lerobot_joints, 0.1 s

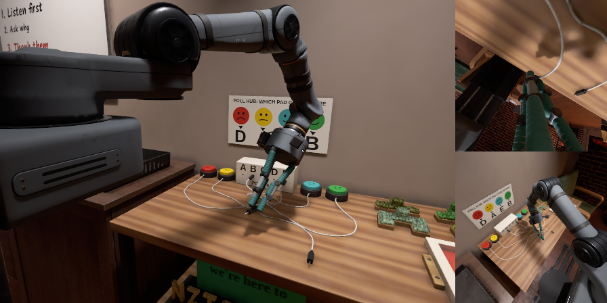R joints 25 -2 70 77 -26 88 -116, 423 -165 82, -61 25 -75, 69 -29 -66, 15. Torso joints 840. Base. Camera -139 -351 356, 88 41 -24, 43 -90 2
{"j1.pos": 25.2, "j2.pos": -2.1, "j3.pos": 70.3, "j4.pos": 77.2, "j5.pos": -26.4, "j6.pos": 87.7, "j7.pos": -115.8, "grip.pos": 11, "t1.pos": 840.5, "forward.pos": 0.0, "left.pos": 0.0, "turn_left.pos": 0.0}

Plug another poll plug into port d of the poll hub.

{"j1.pos": 26.2, "j2.pos": 0.9, "j3.pos": 70.2, "j4.pos": 74.9, "j5.pos": -20.3, "j6.pos": 89.4, "j7.pos": -109.3, "grip.pos": 0, "t1.pos": 840.5, "forward.pos": 0.0, "left.pos": 0.0, "turn_left.pos": 0.0}
